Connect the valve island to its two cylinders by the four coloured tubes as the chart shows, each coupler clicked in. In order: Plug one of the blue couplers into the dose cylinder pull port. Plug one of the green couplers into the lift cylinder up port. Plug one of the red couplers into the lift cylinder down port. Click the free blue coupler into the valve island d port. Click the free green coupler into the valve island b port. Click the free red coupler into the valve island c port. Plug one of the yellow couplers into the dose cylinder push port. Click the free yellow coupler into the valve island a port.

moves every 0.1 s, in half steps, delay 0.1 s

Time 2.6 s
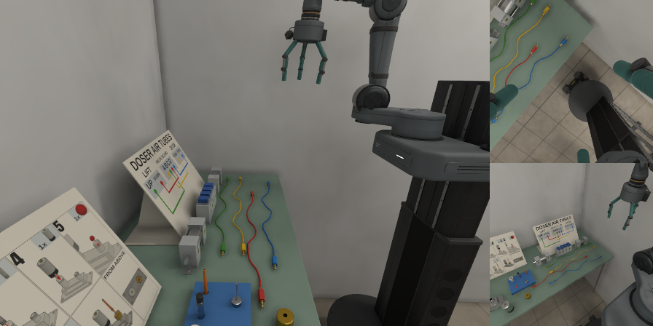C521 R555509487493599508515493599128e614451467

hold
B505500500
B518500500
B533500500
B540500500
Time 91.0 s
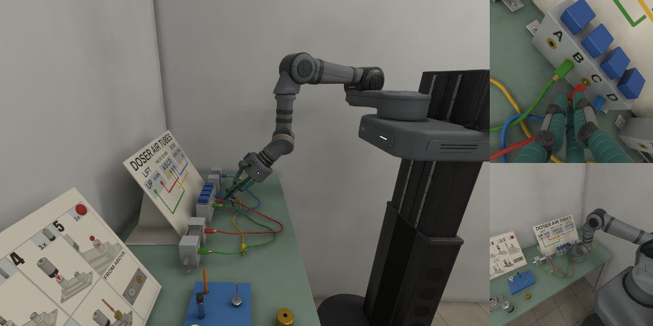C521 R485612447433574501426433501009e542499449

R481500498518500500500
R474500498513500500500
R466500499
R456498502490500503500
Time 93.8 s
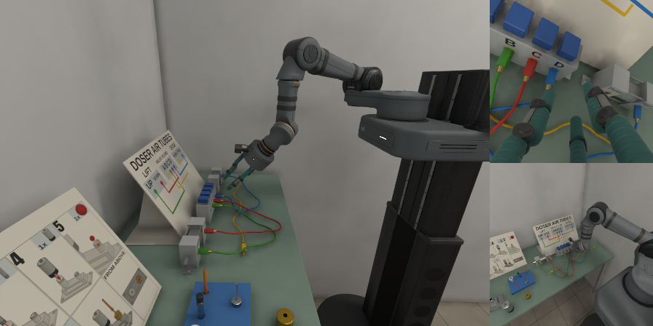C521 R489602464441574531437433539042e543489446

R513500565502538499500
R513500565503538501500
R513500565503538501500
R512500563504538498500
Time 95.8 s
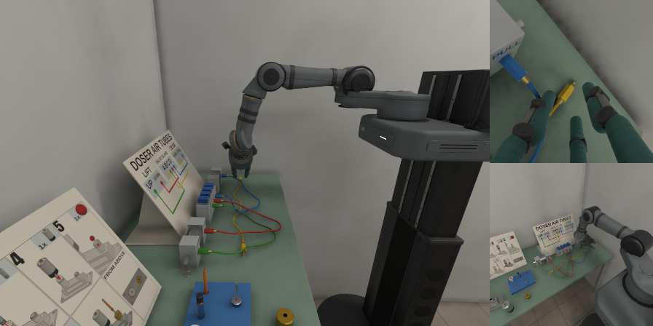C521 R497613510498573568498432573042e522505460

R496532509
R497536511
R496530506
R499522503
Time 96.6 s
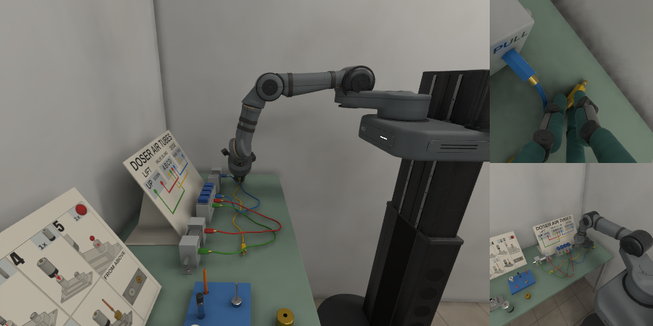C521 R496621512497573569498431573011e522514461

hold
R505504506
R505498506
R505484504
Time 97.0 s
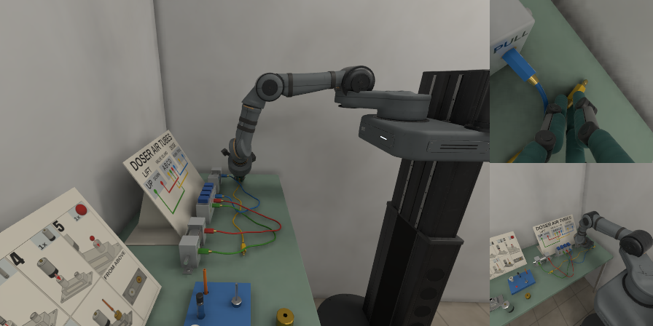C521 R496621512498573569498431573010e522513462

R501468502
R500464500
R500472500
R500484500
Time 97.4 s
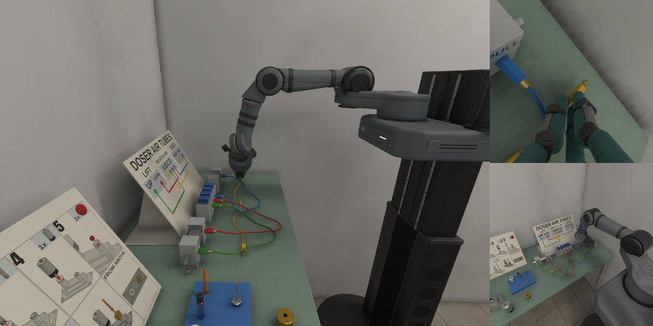C521 R496615512498573568498432573009e522507462

hold
hold
hold
hold
hold
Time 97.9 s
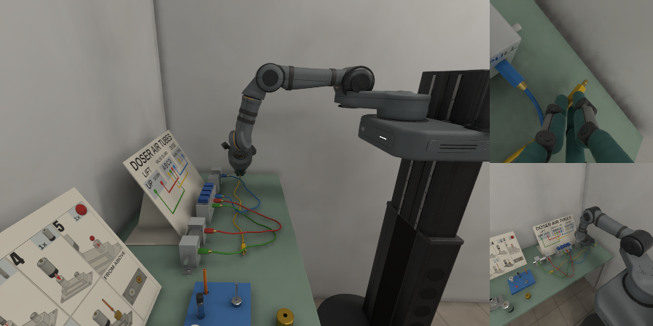C521 R496613512498573568498432573009e522506462

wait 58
R498486492500490500500
R496472484503480501500e522472491
R497466477505470502500e526468485
R501470475507466501500
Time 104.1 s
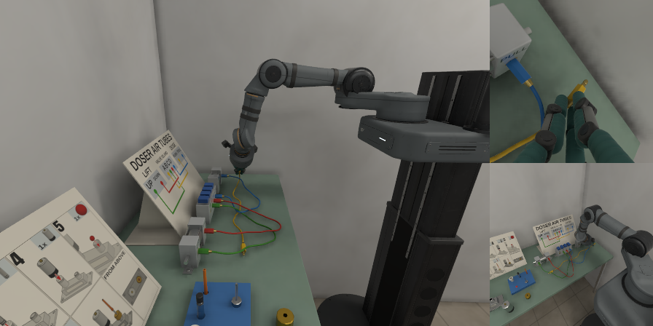C521 R496609509489571569489430570009e526501460

R498480470507464501500
R501496470507464501500
R499498471505462502500
R500500473504462503500
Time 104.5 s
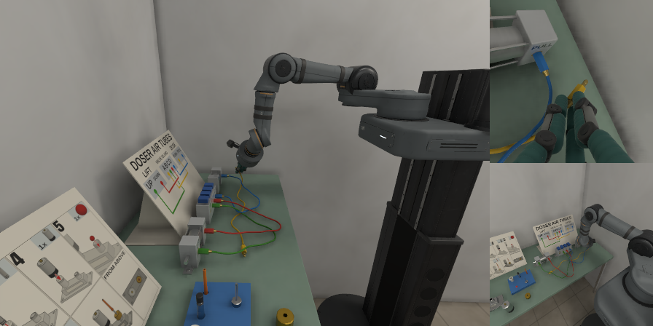C521 R496606503469568567471426561009e531499456

R502500474504462503500
R502502472501462502500
R501502470501462502500
R502500472500462500500
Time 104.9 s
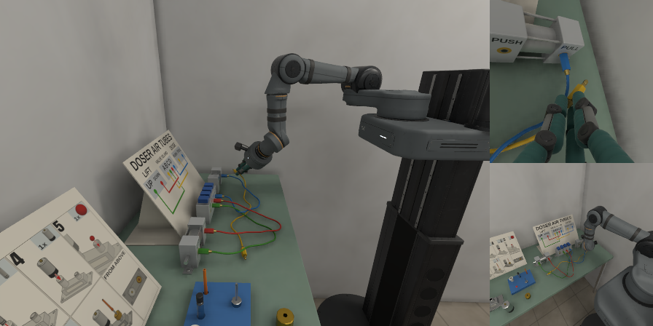C521 R496606497450565557457424549009e538500456

R502500472499460498500
R502500472497460499500
R500502473497462499500
R500500473496462497500
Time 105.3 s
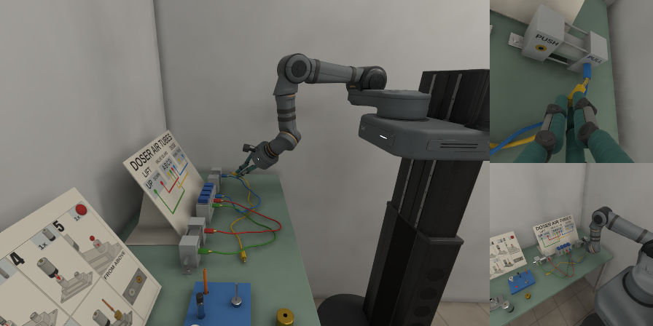C521 R497606491436566540444425535009e543499462

R500500473497462495500
R498500474497462495500
R495506478497462495500
R491510482496464493500
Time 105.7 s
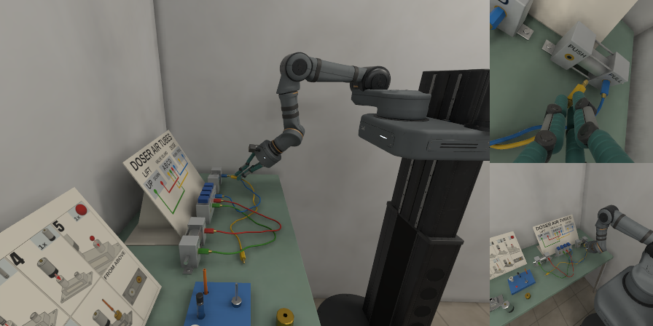C521 R496607486430569521434427519009e545497470

R483518489496466493500
R477522494496468493500
R477522498497474495500
R483518502500480496500
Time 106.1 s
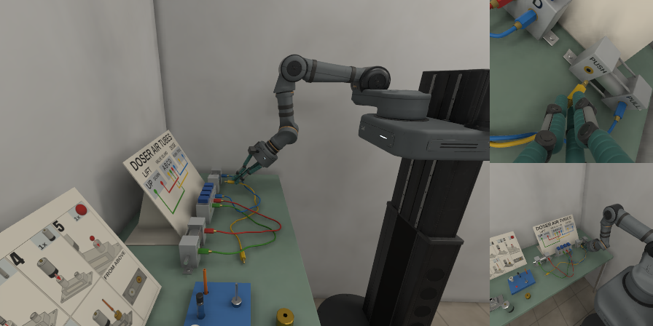C521 R492610484431572505428431506009e545498479

R492510502
R498502501500496500500
hold
hold
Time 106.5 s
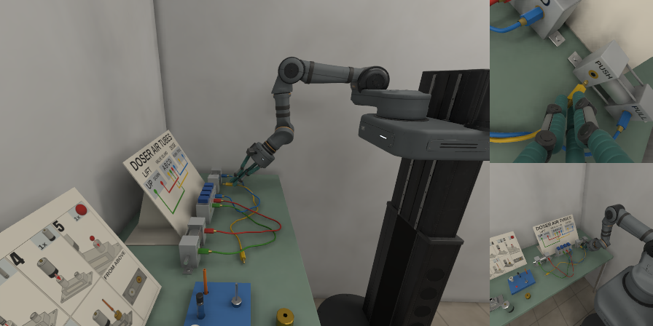C521 R491612484432573500427432500009e544500484

hold
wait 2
R487498502
R479498502500498500500
R479498502
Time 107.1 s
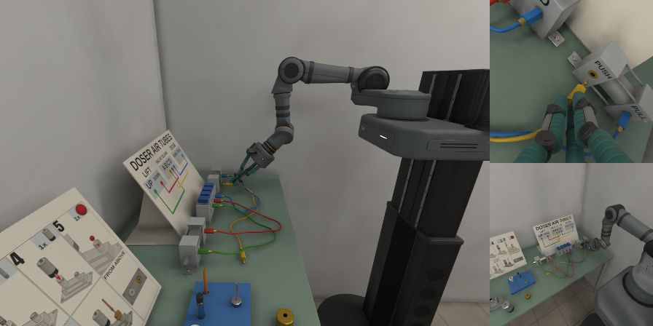C521 R489612485431573500427431500009e543500484

R483500502
R487500500
R491500500
R494500501
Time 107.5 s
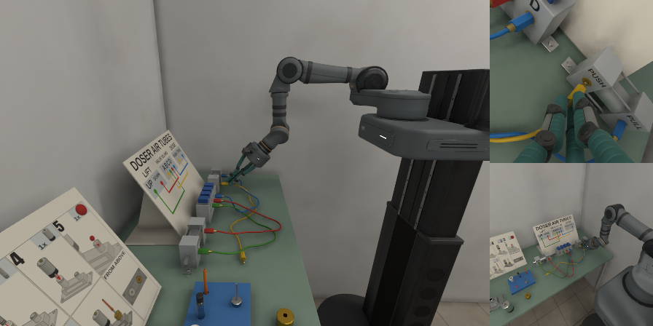C521 R486612485432573499427432500009e543500485

R494500501
hold
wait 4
R488500499512500501500
R481500498518500500500
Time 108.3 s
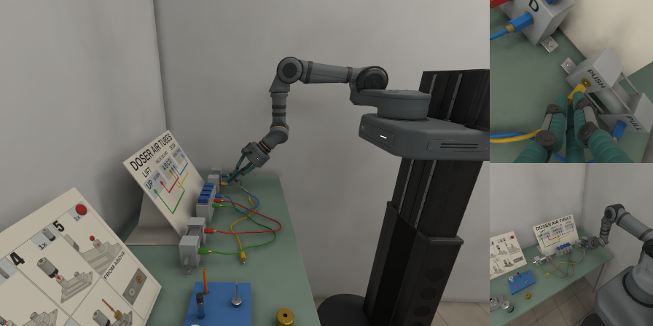C521 R486612485432573500427432499009e542500483

R472498498516500501500
R464498500505500502500
R456496502490500503500
R445496503479500506500
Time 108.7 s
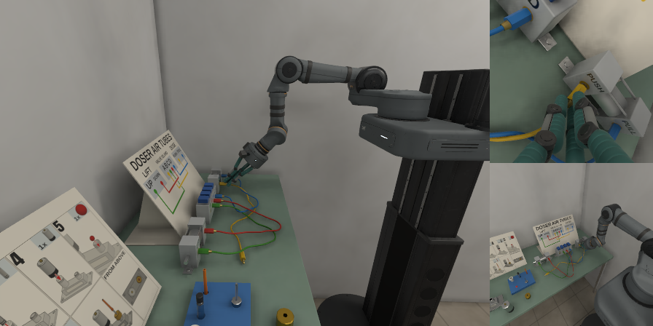C521 R484612485434575506425434495009e540499481

R443496502475500508500
R452496502478498509500
R467496501486500512500
R482496500
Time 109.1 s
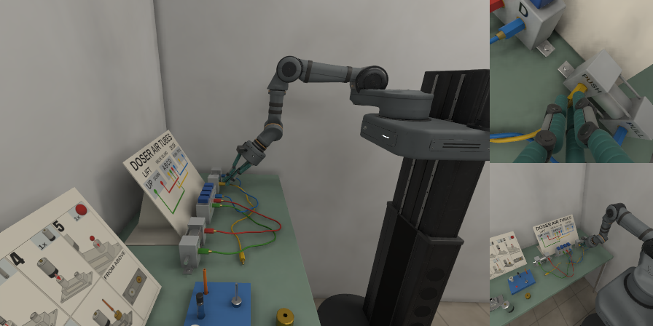C521 R483612485435575492424435506009e542500489

R494498496505500511500
R503498496512500505500
R503498496
R503498496503498501500
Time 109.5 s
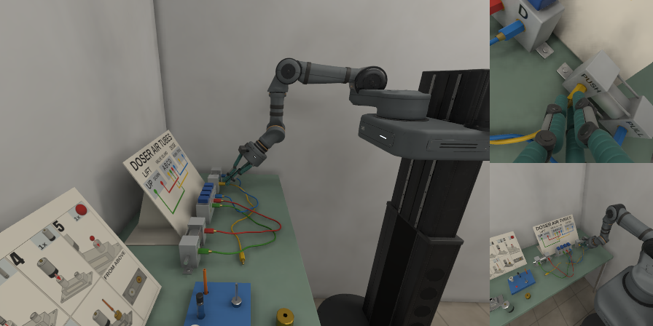C521 R483612485431573496427432504009e542500487

hold
hold
R502498499500500500514
R499496498
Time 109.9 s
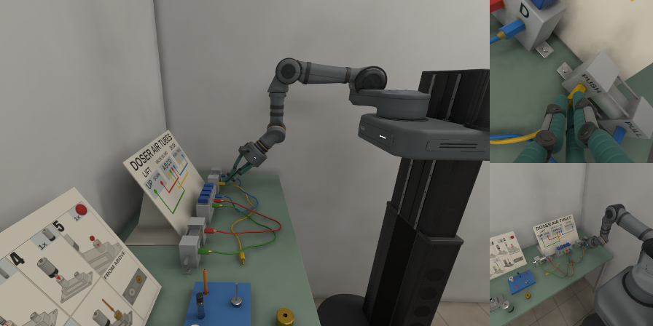C521 R483612485431573496427431503009e542500487

R500496500
R500494500500498500509
R507482501502490499500e517484511
R513468498502480499517
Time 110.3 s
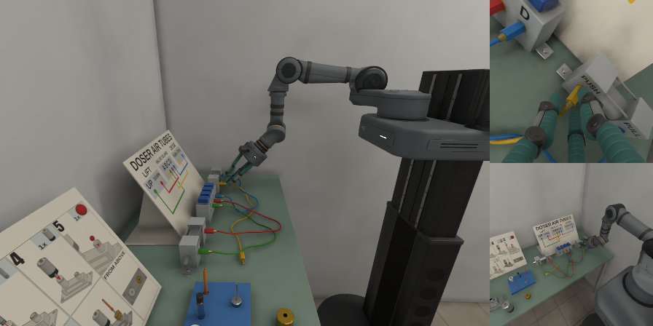C521 R483611485431573495427431502025e544498488

R517460494504470498500
R514460484504464498500
R510474466504460498500
R507486452504460498500
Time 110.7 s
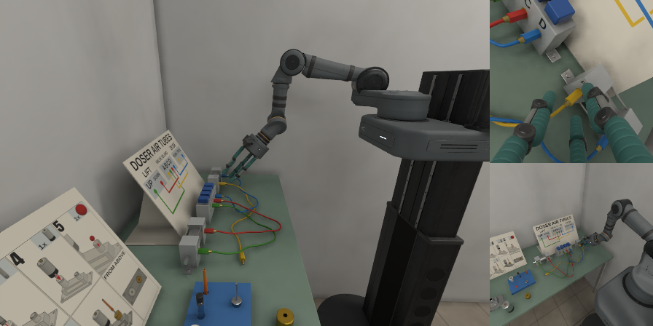C521 R486602483435574483428432484042e547491493

R504496442505460497500
R503498440505460497500
R503500440504460498500
R503500440504460498500
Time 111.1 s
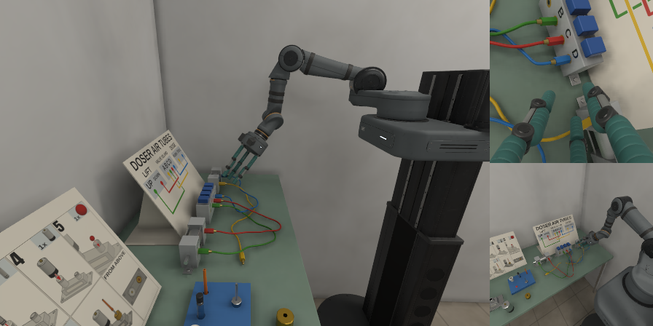C521 R487601470443576467435435461042e544489491

R505502439504460498500
R503500440504462500500
R503500440506462499500
R505500439505460497500
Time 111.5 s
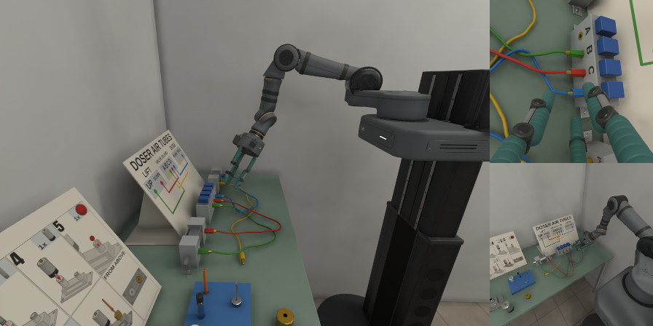C521 R488602458455578455449437441042e539489486

R505500439505460497500
R504500442504462498500
R503500440504462498500
R506500441505460497500
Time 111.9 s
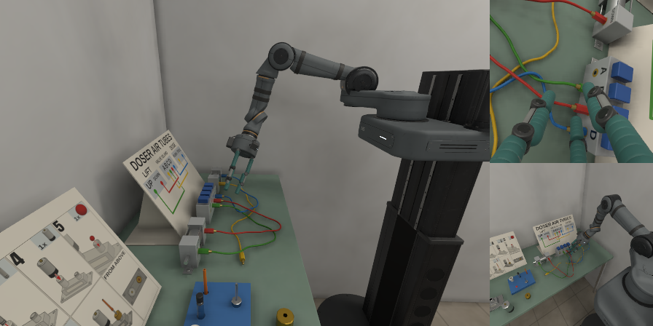C521 R488602446469580448465440428042e534489481

R505500439505460497500
R505500439505462497500
R506502441505462497500
R504500442506460499500
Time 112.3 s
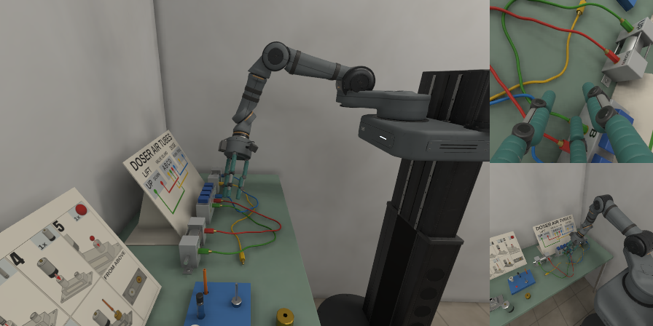C521 R489602433486582445486443419042e527489472

R504500442506460499500
R504502442505462497500
R506510445505462497500
R507520452504462498500
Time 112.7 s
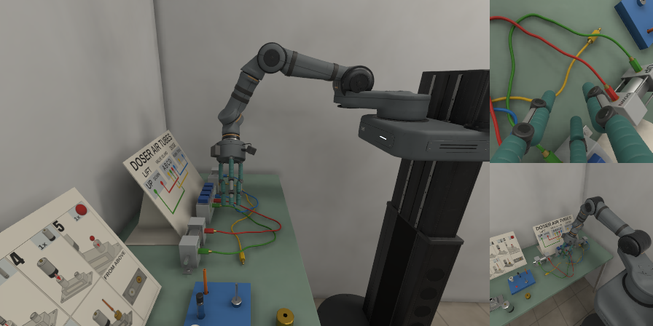C521 R490602419505585447513447416042e521493457

R508536462504462500500
R511546472504464500500
R510540479504472498500
R504528487502480499500
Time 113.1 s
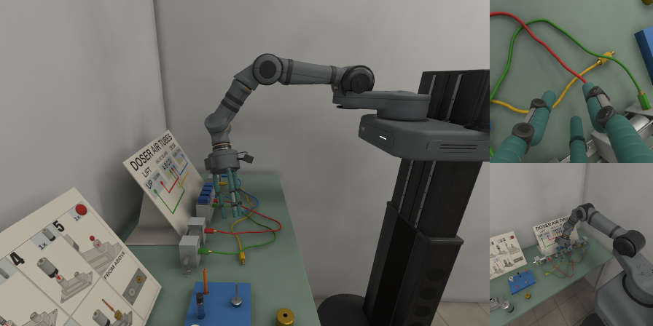C521 R492609412518586453533449420042e518502449

R502514495
R502506499501498502500
R500500500
hold
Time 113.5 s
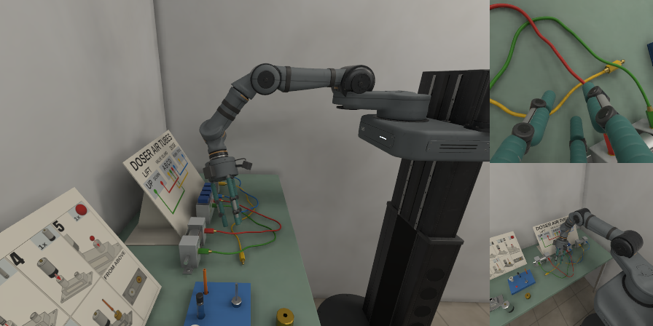C521 R492613410523586455540450423042e517507446

R499502498500500500478
R501518493
R502534490
R502536490500502500500e503536496
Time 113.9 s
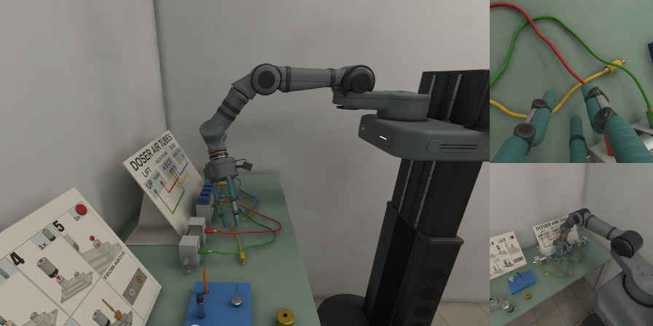C521 R493615409523587455540450423033e517510445

R501530493
R501522497
R501518497501500502480
R501514497
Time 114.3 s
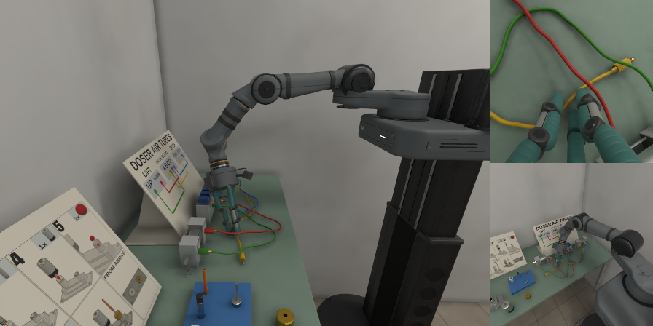C521 R493620408522586455539450423020e517515445

hold
R503512496
hold
hold
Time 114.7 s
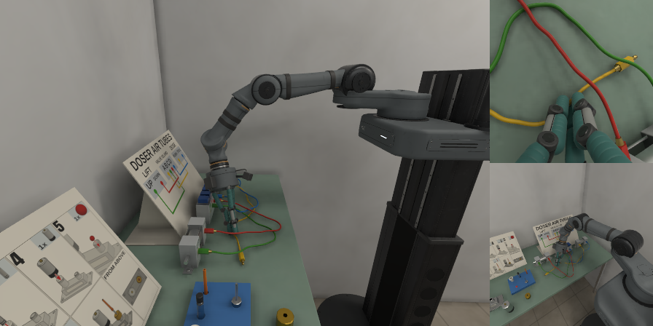C521 R492621408522587456540451423006e517515445

R503506496
R492498506
R479490515
R467492524
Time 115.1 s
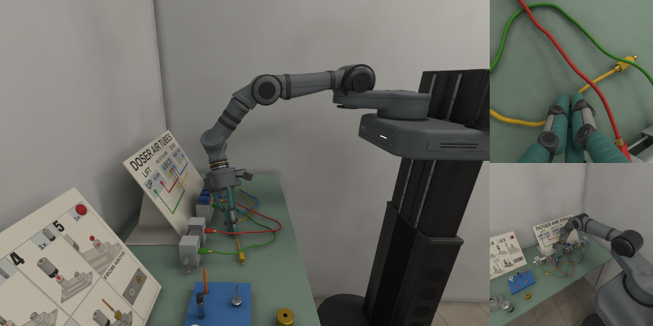C521 R491620409522587456540450423005e517516445

R470502524500500500515
R481506516
R494502505500500500500
R498500501
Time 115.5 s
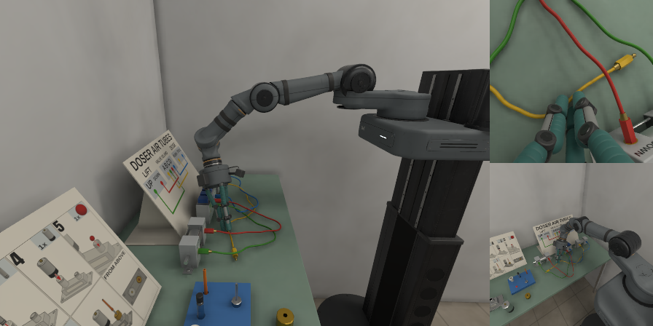C521 R486620413523587455540450423012e517521447

R498494501500500500522
R499474498500502500500
R503452492496506497500
R516442469489512497500
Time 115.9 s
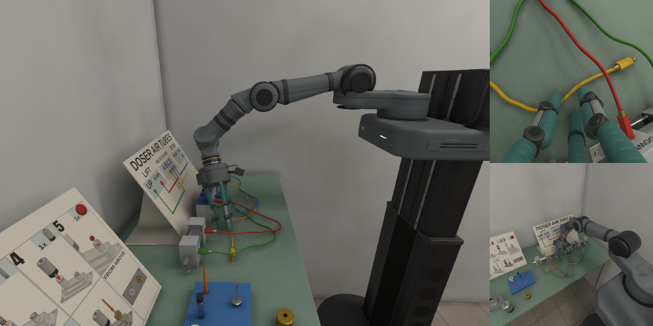C521 R486618413523587455539450423030e516519447

R528450445481520494500
R536474430478522491500
R534498431479522490500e512494496
R525520452485518492500
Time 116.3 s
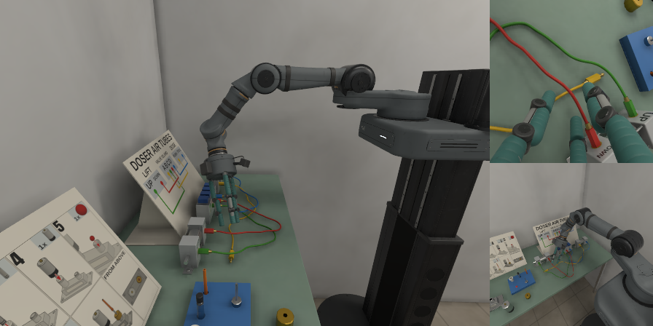C521 R492608401519579442525439425042e517507447

R513530478489512497500
R504522494493506499500
hold
hold
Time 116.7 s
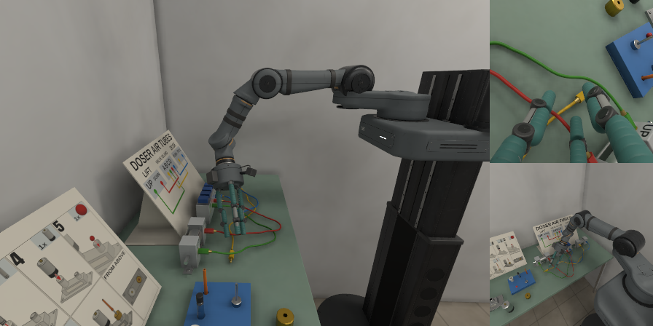C521 R494613397516575435518433428042e518511448

hold
R496500493500510500500
R495500485497520499500
R493500481497528499500
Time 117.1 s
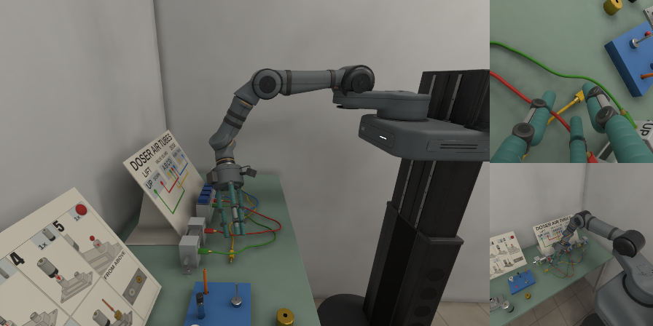C521 R494613396514574435516433427042e518510447

R492500479497532499500
R494500483500528500500
R495500489500520500500
R497500495
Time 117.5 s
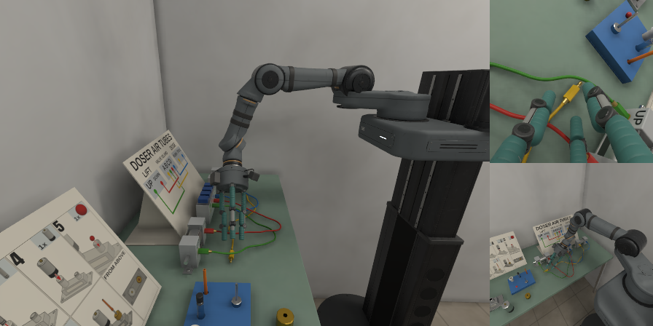C521 R492613392500574432500432426042e519507446

hold
hold
hold
R499516494500500500479
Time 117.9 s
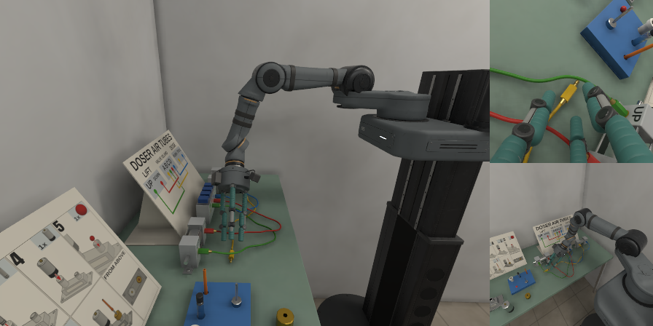C521 R492613391498573432497432427042e520506446

R498530487
R498534487
R497528490
R500522496
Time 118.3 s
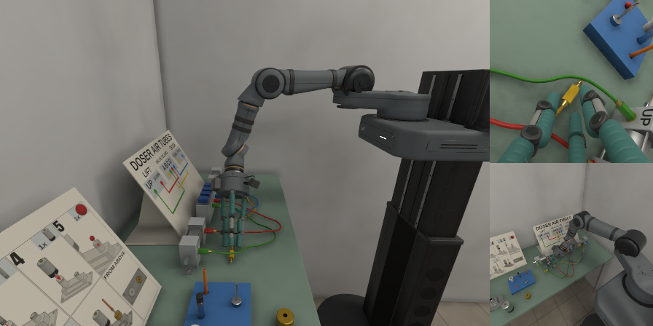C521 R492619389498573432497432427022e519513444

R501516497498500501479
R501512497500500500500
hold
hold
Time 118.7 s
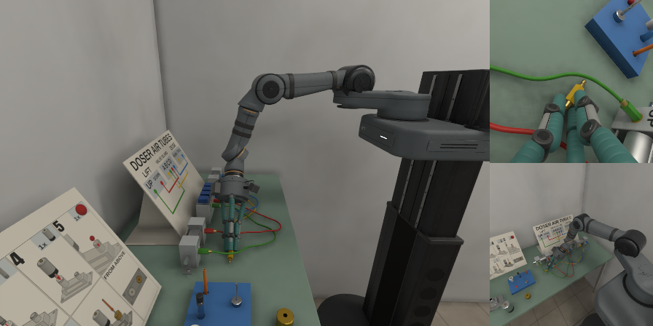C521 R491620389497573431498431427012e519514444

R504508495
R505506497
R505500502
R505486511
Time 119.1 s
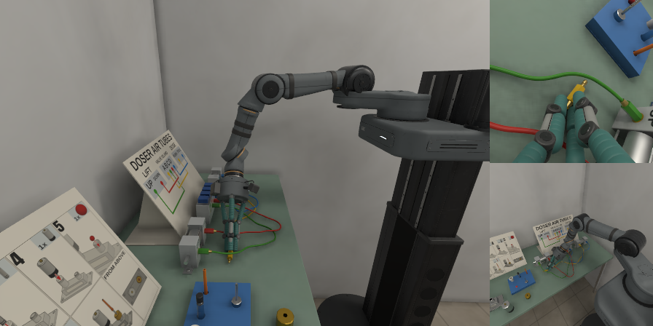C521 R491620389497573431498431427010e519514444

R504470521
R499462525
R501470520
R501484511500500500500
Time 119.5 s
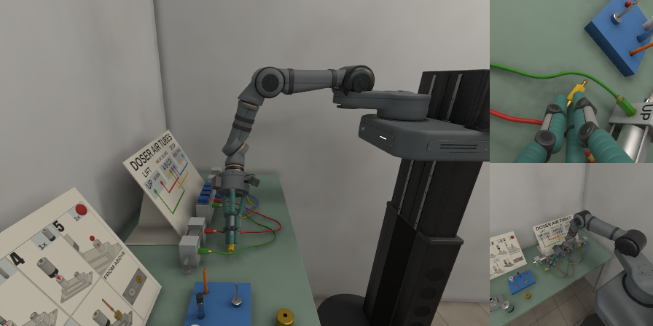C521 R492615393498573432498432427010e519507447

hold
hold
hold
hold
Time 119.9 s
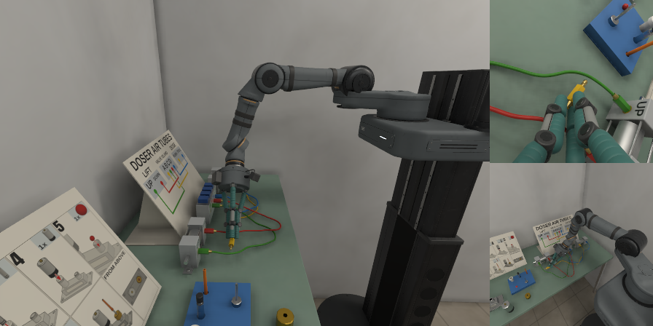C521 R492613394497573432497432427010e519507448

hold
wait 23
R497484508500510500500
R498470519500520500500e521464519
R505466527500528500500e530458523
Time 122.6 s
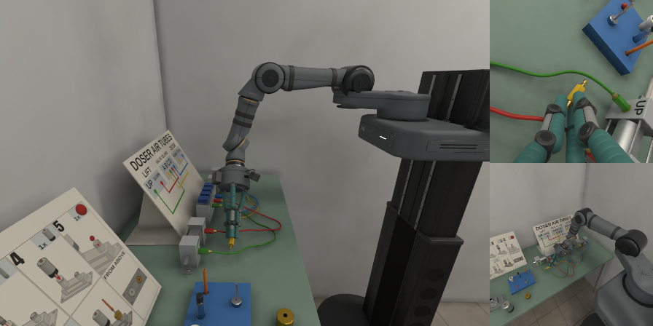C521 R492612394495573432495432427010e520505448

R510470533498534501500e529460521
R513482534498538501500
R519494533500538500500
R520498530500538500500
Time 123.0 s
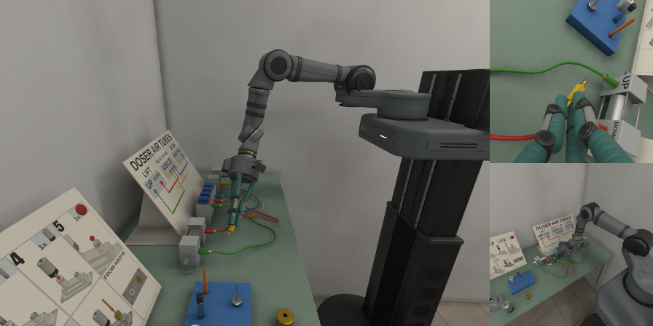C521 R494607401479573435478431431010e526497452

R522500534500538500500
R517500534500538500500
R515500535500540500500
R515502533500540500500
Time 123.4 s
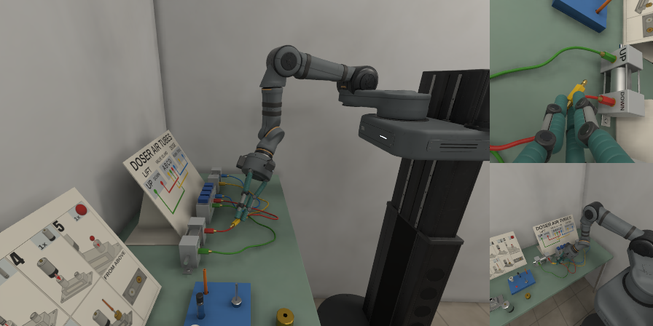C521 R499606409460573444458431441010e534494451

R513502534500540500500
R509502536500538500500
R507500535502538499500
R505500536502540499500
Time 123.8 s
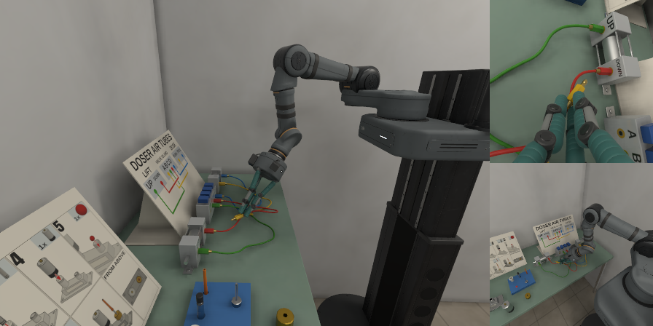C521 R501606416446572458443431456010e539494445

R502500535500540500500
R500502536501540502500
R498502535501538502500
R489504530502538499500
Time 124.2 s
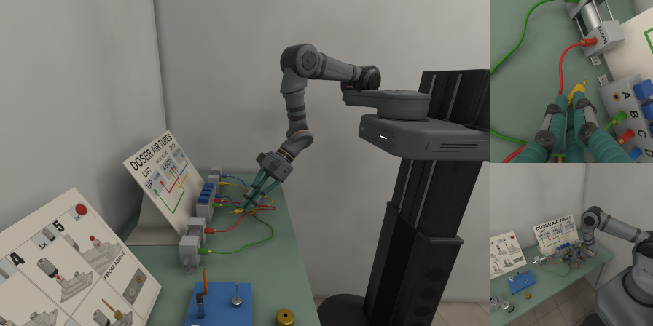C521 R502606423436572475432431474010e544495438

R477510525502538499500
R462516517500536500500
R447522511501532502500
R447522507503526501500
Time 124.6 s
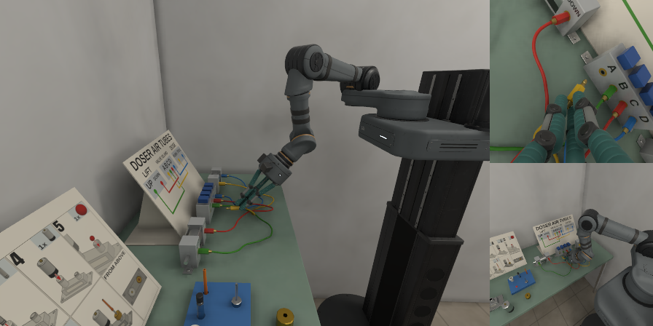C521 R496609428432573492428431493010e543497431

R456518502502520499500
R476510501500510500500
hold
hold
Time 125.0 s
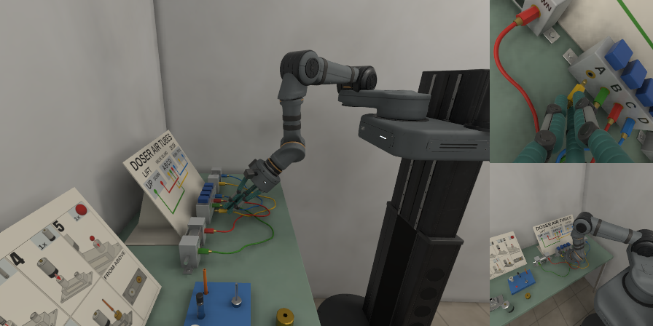C521 R488612429431573501427431501010e541500429

hold
hold
hold
hold
